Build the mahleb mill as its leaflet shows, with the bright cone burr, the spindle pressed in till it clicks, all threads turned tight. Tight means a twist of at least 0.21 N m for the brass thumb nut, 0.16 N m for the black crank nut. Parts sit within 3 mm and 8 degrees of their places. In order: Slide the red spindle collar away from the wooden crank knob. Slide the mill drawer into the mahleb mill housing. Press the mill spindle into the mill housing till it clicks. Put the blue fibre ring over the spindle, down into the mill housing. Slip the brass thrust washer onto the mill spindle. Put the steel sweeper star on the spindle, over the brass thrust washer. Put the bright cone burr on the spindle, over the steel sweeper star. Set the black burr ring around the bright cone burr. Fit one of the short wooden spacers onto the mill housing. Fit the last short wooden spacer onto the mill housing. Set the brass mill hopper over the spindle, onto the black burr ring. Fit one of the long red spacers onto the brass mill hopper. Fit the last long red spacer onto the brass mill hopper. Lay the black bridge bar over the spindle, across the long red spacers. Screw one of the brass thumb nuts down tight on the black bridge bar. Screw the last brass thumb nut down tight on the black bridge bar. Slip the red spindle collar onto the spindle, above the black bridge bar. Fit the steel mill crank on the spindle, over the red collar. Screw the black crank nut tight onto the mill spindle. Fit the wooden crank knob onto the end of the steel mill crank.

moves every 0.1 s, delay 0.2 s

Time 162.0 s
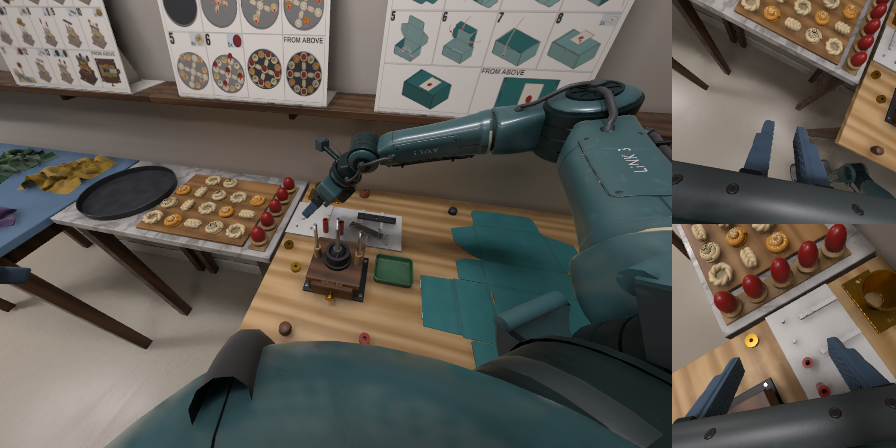C545 R483602369451582529552500586093e576531327 L389565290498587550600499505023e368536194 E480546

R509525548501508502500
R515516551502508501500
R518509551502507501500
R520505550502506501500
R519504546502506501500
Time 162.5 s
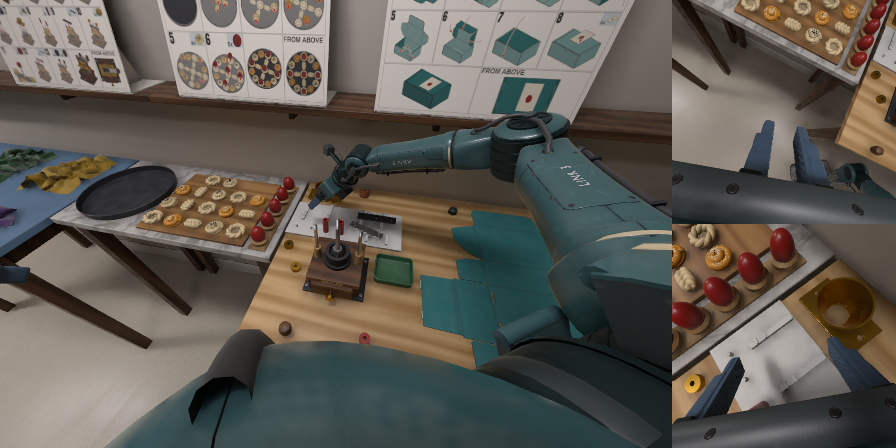C545 R487613395453580537562500578093e568542330 L389565290498587550600499505023e368537194 E480546

R515503536501505501500
R511502525501503500500
R507501513501502500500
hold
hold
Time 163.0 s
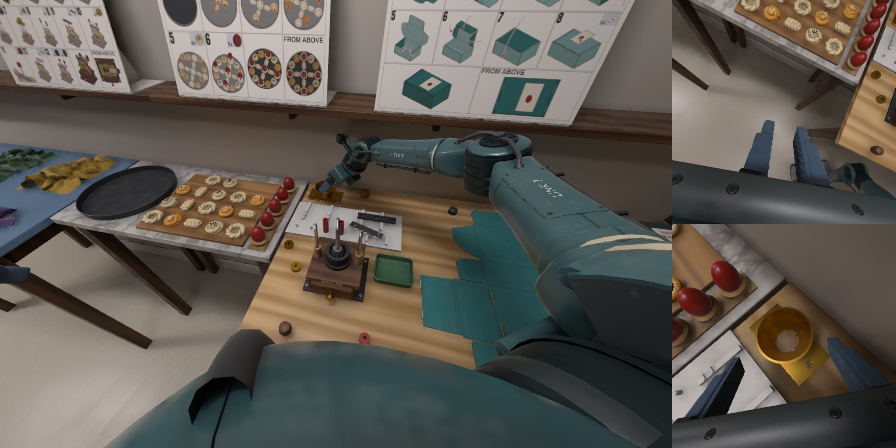C545 R494614411455579541568500574093e561549330 L389565290498587550600499505023e368537194 E480546

hold
R495508503500499499500
R490515507
R487517509500499500500
R487513510
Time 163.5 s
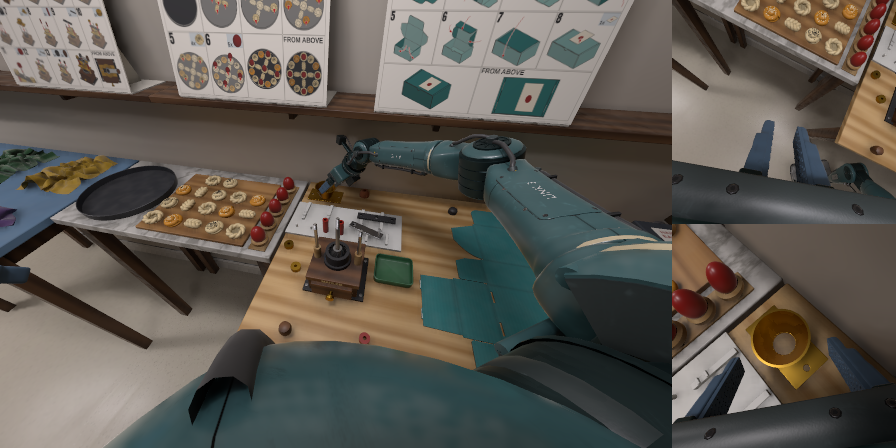C545 R492617413455579541567500574093e557551331 L389565290498587550600499505023e368537194 E480546

R489510509
R492507507
R496504504
hold
hold
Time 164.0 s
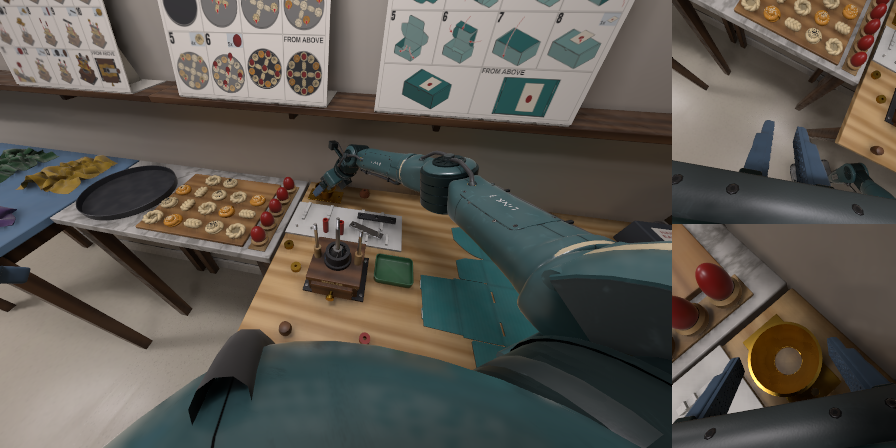C545 R487621417454579541567500574093e544557329 L390565290498587550600499505023e368536194 E480546

hold
R500500501500500500460
R500500500500500499460
R500501500500500499460
R500500500500500500460
R500500500500500500490
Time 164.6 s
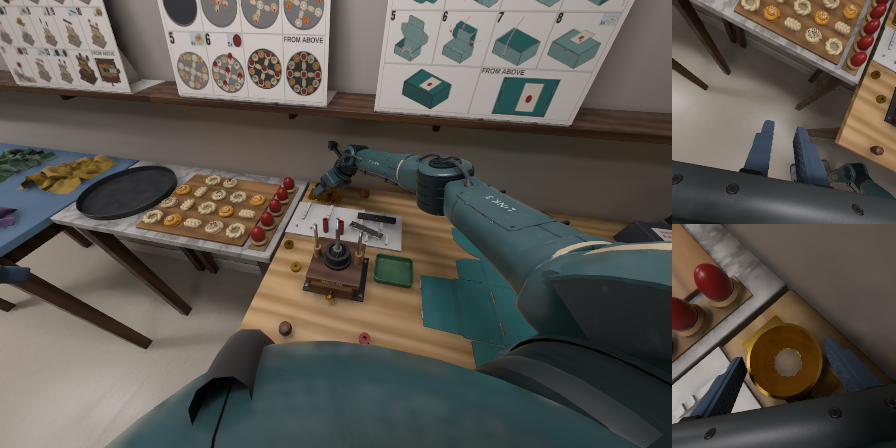C545 R487622417455579541567499574078e544557329 L390565290498587550600499505023e368537194 E480546

R500500500500500500490
R500500500500500500490
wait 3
R500490500
R500480498
R501477489501500500500
